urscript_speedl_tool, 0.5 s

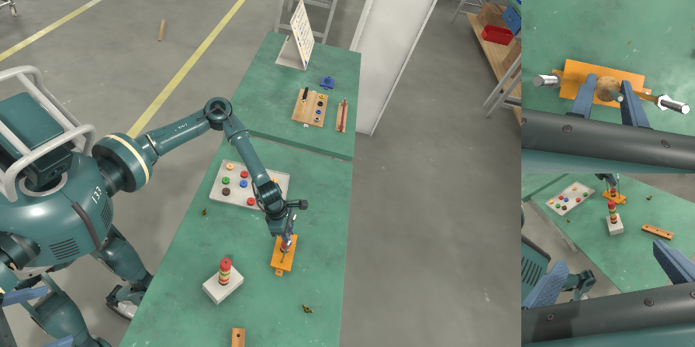R -295 691 247, 66 50 56, 66 -4 -75, 110. L 226 950 633, 46 88 -11, -24 0 -97, 31. Base. Camera 1045, 10 72 69, 99 -14 0

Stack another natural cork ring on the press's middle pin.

speedl(in_tool([0.000, 0.000, 0.000, 0.00, 0.00, 0.00]), a=5) # right
rq_move(0) # right
speedl(in_tool([-0.021, -0.002, 0.039, 0.00, 0.00, 0.00]), a=5) # left
rq_move(253) # left
set_base([0.000, 0.000, 0.000])
